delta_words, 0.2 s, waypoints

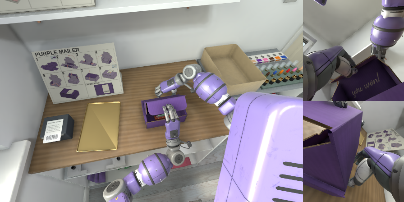R 82 685 515, -3 98 17, -99 -1 -14, 63, tips 16 8 124, 21 86 125, 4 86 126, -12 86 122. L 84 591 373, -21 -7 97, -2 100 7, 0, tips 16 -42 123, 19 -56 126, 5 -57 127, -12 -55 123. Base. Camera 1548, 0 82 57, 100 0 0

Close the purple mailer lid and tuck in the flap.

R left 1 down 2 near 4 ccw 1 open 1t504499500i505501500m500500500r500501500 L left 1 down 6 away 6 tipnear 3t502478489i500516493m499512495r500506498 B500500500
